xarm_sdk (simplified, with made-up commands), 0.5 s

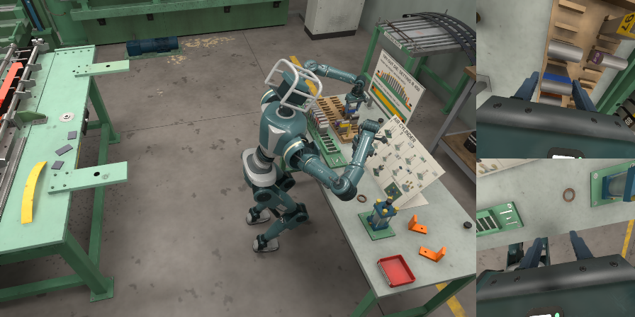R 291 -321 1091, -1 0 -100, 0 -100 0, 54. L 559 204 940, 0 1 -100, -100 0 0, 64. Base. Camera -487 -1217 2229, 14 67 -73, 98 -22 -1
right.set_servo_cartesian([290.6, -321.4, 1091.3, 179.8, 0.4, 0.0])
right.set_gripper_position(419)
left.set_servo_cartesian([558.7, 203.7, 939.9, 179.9, 0.4, -89.9])
left.set_gripper_position(493)
base.move(0.0, 0.0, 0.0)

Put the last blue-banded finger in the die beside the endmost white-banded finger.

right.set_servo_cartesian([290.5, -321.5, 1091.4, 179.8, 0.4, 0.0])
left.set_servo_cartesian([558.4, 203.6, 933.9, 179.9, 0.4, -90.4])
left.set_gripper_position(184)
base.move(-0.1, 0.2, 0.0)
